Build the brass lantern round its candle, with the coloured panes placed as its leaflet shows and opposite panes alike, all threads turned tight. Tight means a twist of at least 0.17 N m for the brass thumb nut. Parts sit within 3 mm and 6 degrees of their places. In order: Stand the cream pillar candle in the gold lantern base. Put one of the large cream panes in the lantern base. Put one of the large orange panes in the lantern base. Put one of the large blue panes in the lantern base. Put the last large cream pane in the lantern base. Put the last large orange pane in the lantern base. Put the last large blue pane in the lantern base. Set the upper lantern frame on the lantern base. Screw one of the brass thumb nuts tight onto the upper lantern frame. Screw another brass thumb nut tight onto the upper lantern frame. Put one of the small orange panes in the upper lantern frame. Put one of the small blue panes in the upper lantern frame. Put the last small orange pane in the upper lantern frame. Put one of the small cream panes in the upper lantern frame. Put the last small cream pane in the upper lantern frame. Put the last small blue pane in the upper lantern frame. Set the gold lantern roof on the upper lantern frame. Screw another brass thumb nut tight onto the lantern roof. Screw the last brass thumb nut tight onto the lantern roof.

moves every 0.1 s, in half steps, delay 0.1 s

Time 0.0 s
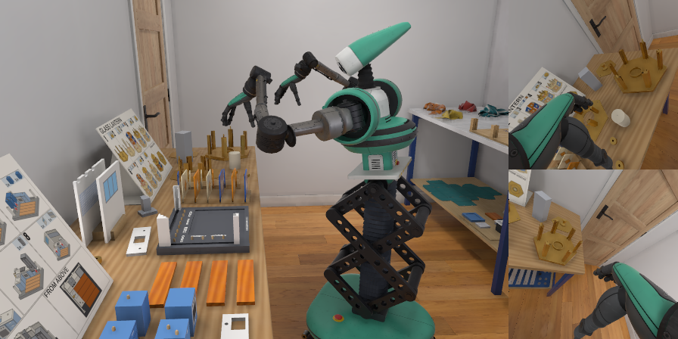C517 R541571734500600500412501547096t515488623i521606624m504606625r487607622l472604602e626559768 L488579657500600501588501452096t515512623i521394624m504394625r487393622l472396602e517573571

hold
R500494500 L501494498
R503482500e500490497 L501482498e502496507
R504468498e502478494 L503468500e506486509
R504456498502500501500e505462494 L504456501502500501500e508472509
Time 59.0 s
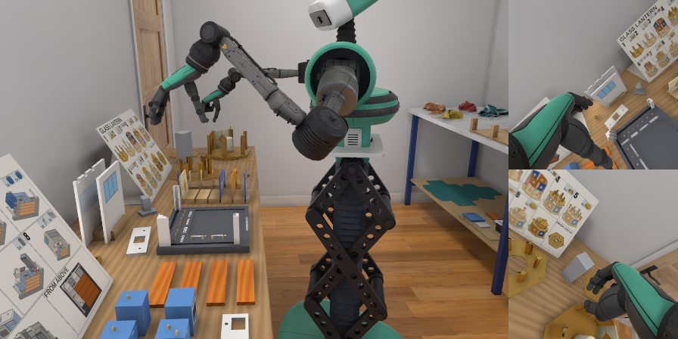C517 R454584696497600502400497504017t515531624i524562625m506563625r490541566l479539560e563535713 L458546501500600500600500493096t515512623i521394624m504394625r487393622l472396602e541551471

R523502380
R523502380
R521502378497500498500
R521502381
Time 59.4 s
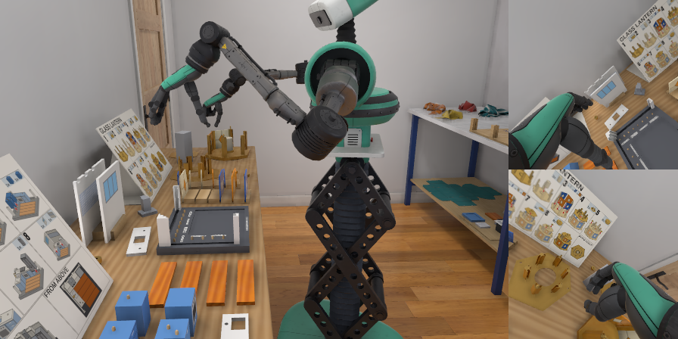C517 R458584671497600502400497504017t515531624i524562625m506563625r490541566l479539560e559536711 L458546501500600500600500493096t515512623i521394624m504394625r487393622l472396602e541551471

R521502381e450504473
R521502381
R523502380500500497500
R523502380
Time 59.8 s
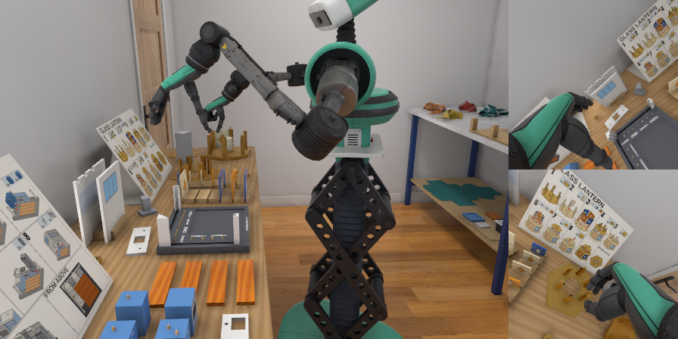C517 R463585645498600501400498504017t515531624i524562625m506563625r490541566l479539560e549538705 L458546501500600500600500493096t515512623i521394624m504394625r487393622l472396602e541551471

R523502380
R521502381e436506435
R521502381e438504429
R521500381498500499500e441506421
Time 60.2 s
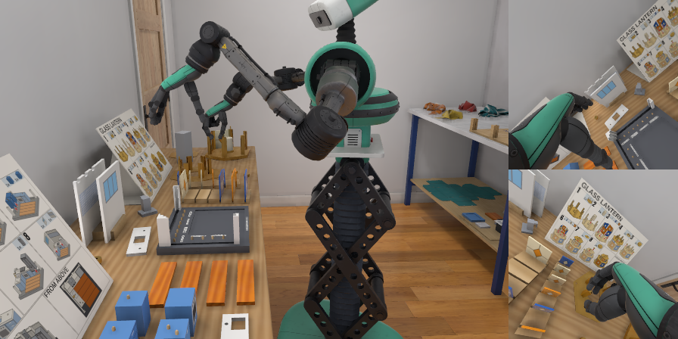C517 R468585618499600501400499504017t515531624i524562625m506563625r490541566l479539560e535540693 L458546501500600500600500493096t515512623i521394624m504394625r487393622l472396602e541551471

R523502380e444508411
R521504381e451508406
R521508381e459508402
R519524402500500497500
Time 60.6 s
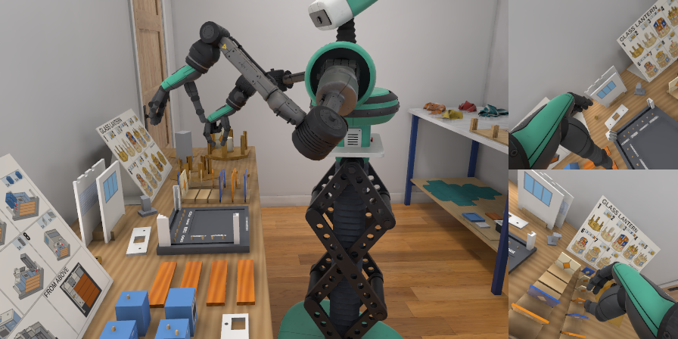C517 R472586592499600500400499505017t515531624i524562625m506563625r490541566l479539560e523542674 L458546501500600500600500493096t515512623i521394624m504394625r487393622l472396602e541551471

R513552435
R507564468
R503554490499498502500 L500498503
R500534500
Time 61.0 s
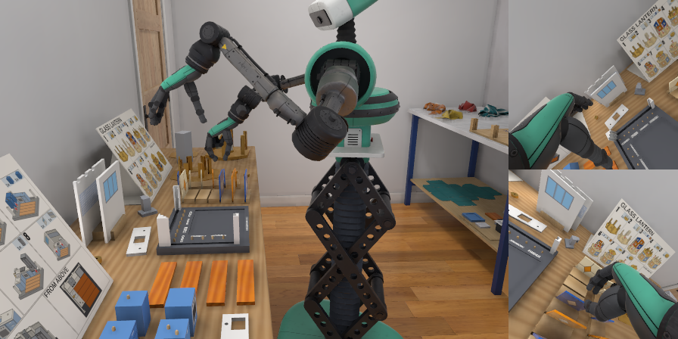C517 R475595577501600501400501505017t515531624i524562625m506563625r490541566l479539560e519547660 L458547501500600500600500493096t515512623i521394624m504394625r487393622l472396602e541551471

R500514503
hold
hold
hold
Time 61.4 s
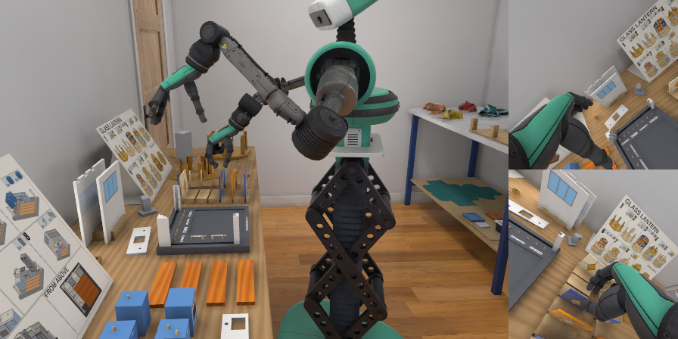C517 R475600577500600500400500504017t515531624i524562625m506563625r490541566l479539560e520549660 L458546501500600500600500493096t515512623i521394624m504394625r487393622l472396602e541551471

R500500500
hold
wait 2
R500510500
R500522500
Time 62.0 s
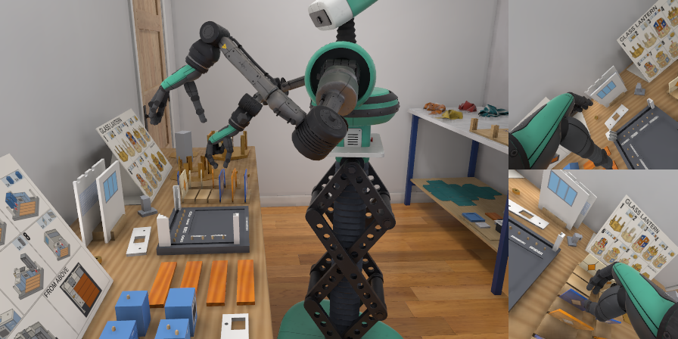C517 R475600577500600500400500504017t515531624i524562625m506563625r490541566l479539560e520549660 L458546501500600500600500493096t515512623i521394624m504394625r487393622l472396602e541551471

R499532502e501508498
R499534502e503508500
R502532501e504510498
R502526501
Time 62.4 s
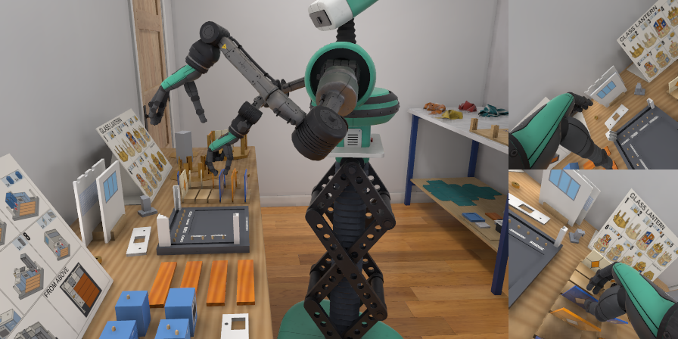C517 R475607577500600500400500504017t515531624i524562625m506563625r490541566l479539560e520551660 L458546501500600500600500493096t515512623i521394624m504394625r487393622l472396602e541551471

hold
R500504500
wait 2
Rt500503500i500498500m500498500
Rt500505500i500496500m500496500
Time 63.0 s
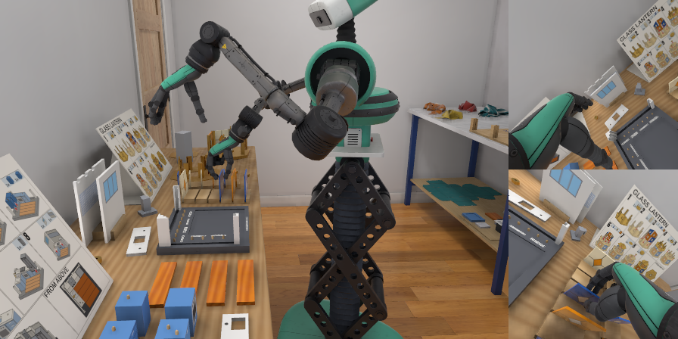C517 R475610577500600500400500504017t515531624i524562625m506563625r490541566l479539560e521552659 L458546501500600500600500493096t515512623i521394624m504394625r487393622l472396602e541551471

Ri500495500m500496500
Rt500505500i500495500m500495500
Rt500504500i500495500m500495500
Rt500504500i500495500m500495500
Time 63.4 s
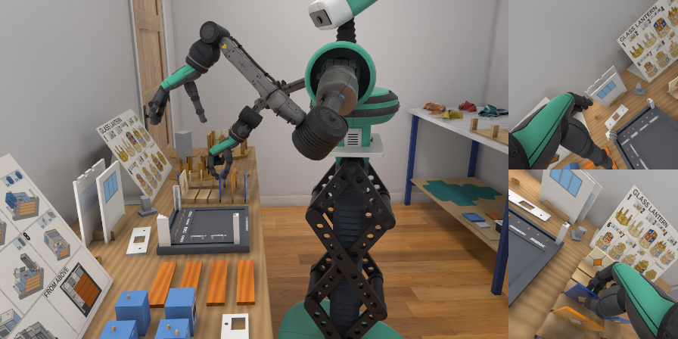C517 R475609577500600500400500504006t515537624i524557625m506558625r490541566l479539560e521552659 L458546501500600500600500493096t515512623i521394624m504394625r487393622l472396602e541551471

Rt500504500i500495500m500495500
Rt500500499i500499500m500495500
Rt501508497i499497498m500498498l500500499
Rt502516494i498494497m500495497r500500497l500500498
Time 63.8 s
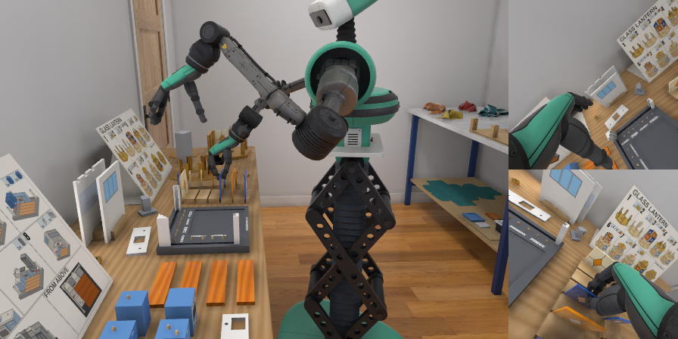C517 R475609577500600500400500504002t515537625i524554626m506553626r490541566l479539560e521552659 L458546501500600500600500493096t515512623i521394624m504394625r487393622l472396602e541551471

R500498500t502522491i498491496m499493495l501500497
R500482500t502520492r500500497
R500466500r500500497l501501497
R500450500
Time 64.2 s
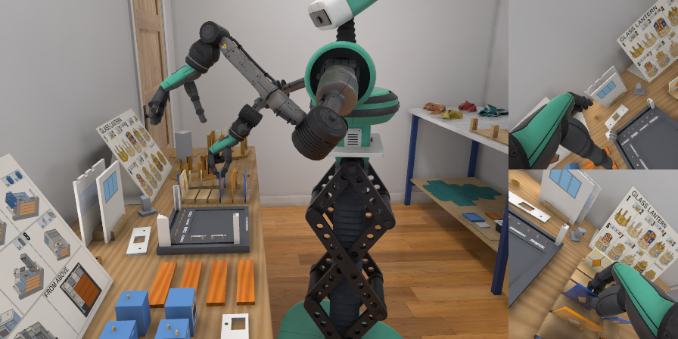C517 R475607577500600500400500504000t515540624i524554625m506554625r490540563l479539557e521552660 L458546501500600500600500493096t515512623i521394624m504394625r487393622l472396602e541551471

R502438501m500492496r500500497l500500498
R500424500r500500497l500500498e489466502
R500418500e489462502
R500430500r500501497l500501498e491470498
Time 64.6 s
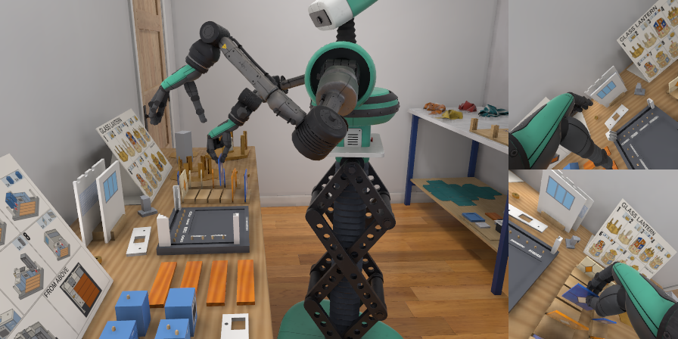C517 R475593577500600500400500504000t515540624i524553625m507554625r490540559l479539554e519547660 L458546501500600500600500493096t515512623i521394624m504394625r487393622l472396602e541551471

R500450500e496480499
R501474498e497488498
R500490500r500501499l500501499
hold
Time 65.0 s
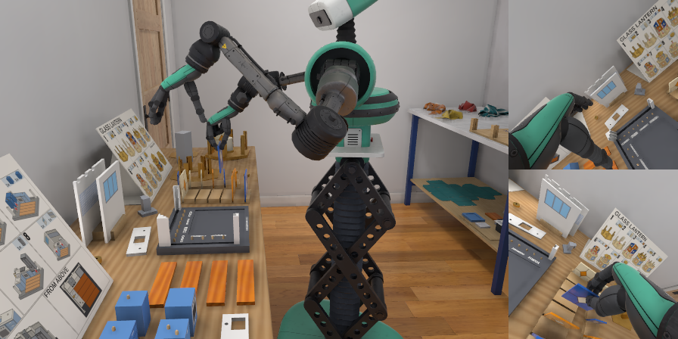C517 R475584577500600500400500504000t515540624i524553625m507554625r490541557l479540552e518542660 L458546501500600500600500493096t515512623i521394624m504394625r487393622l472396602e541551471

hold
Rr499498501l500501499
hold
Rr500498501
Rr500498501
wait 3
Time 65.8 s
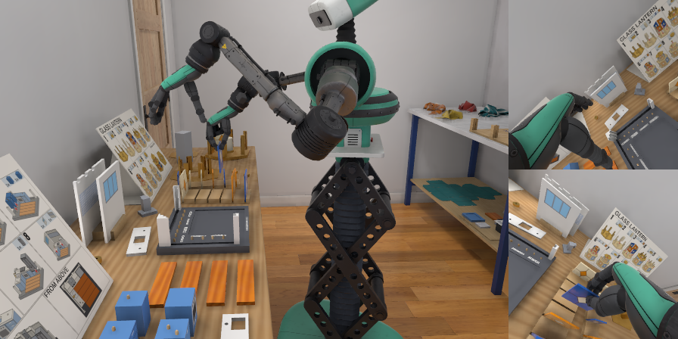C517 R475584577500600500400500504000t515540624i524553625m507554625r490538558l478542551e518542660 L458546501500600500600500493096t515512623i521394624m504394625r487393622l472396602e541551471

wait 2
R500480503
R500460507
R496442529500494500500
R491438556500488500500
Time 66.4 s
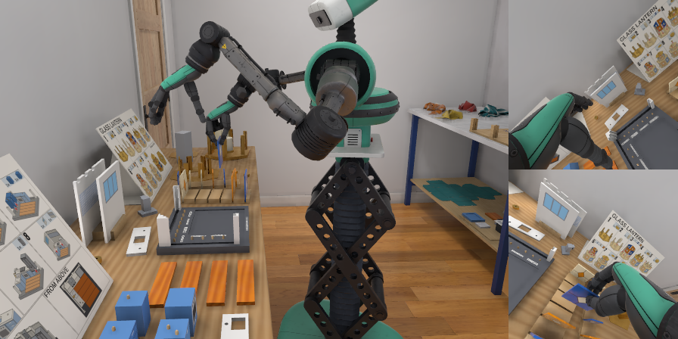C517 R475579578500600500400500503000t515540624i524553625m507554625r490538558l478542551e518540661 L458546501500600500600500493096t515512623i521394624m504394625r487393622l472396602e541551471

R488454586500482500500
R487476610500478500500e546490609
R486490619499474502500e561496613
R485494621500474503500e569498604
